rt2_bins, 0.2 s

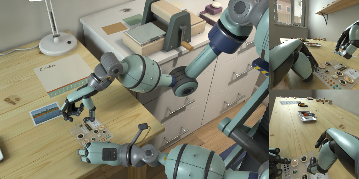R 588 -379 37, 27 33 -90, 78 -63 0, 19, tips 17 23 106, 17 71 107, 6 43 75, -10 40 66. L 605 -300 9, 18 -76 -62, -87 17 -46, 0, tips 21 -44 80, 18 -46 124, 6 -44 75, -10 -40 67. Camera 779 217 747, -41 -60 -69, -82 57 0

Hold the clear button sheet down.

0 130 132 126 128 128 128 206 128 128 128 128 128 128 128 128 128 128 128 128 128 128 127 128 128 128 255 128 128 128 128 128 128 128 128 128 128 128 128
